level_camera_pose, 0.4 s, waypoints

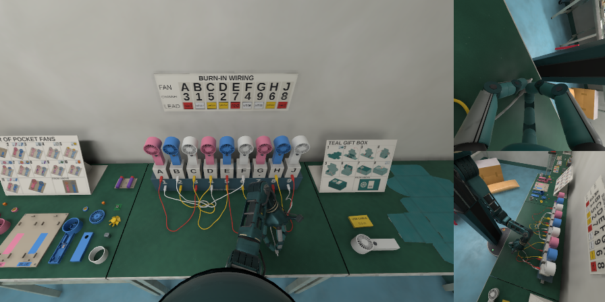R 191 765 227, 7 68 -73, -82 -37 -43, 1, tips 0 -13 151, 1 1 144, -11 7 151. Base. Head 0 46. Camera 817, 0 72 70, 100 0 0
R548691307507568427418463457001t500500500i500500500m500500500 B500500500 E500500

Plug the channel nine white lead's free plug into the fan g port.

R541688318474577442412456481002t500518490i492495494m522484483
